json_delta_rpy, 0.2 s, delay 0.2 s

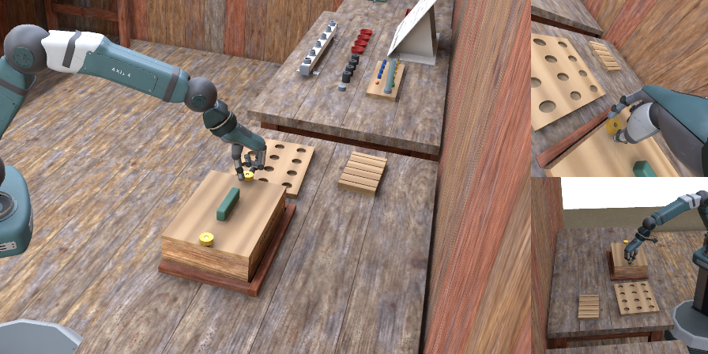R 650 -191 104, 0 0 -100, 94 -33 0, 3, tips 1 33 124, 30 58 125, 6 44 70. Base. Camera 197 -1298 858, 35 77 -54, 92 -38 6

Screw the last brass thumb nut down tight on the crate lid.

{"arm": {"grip": 0.00, "thumb": {"thumb_x": 3.2, "thumb_y": -1.1, "thumb_z": -1.4}, "index": {"index_x": -3.5, "index_y": 1.1, "index_z": -0.9}}}
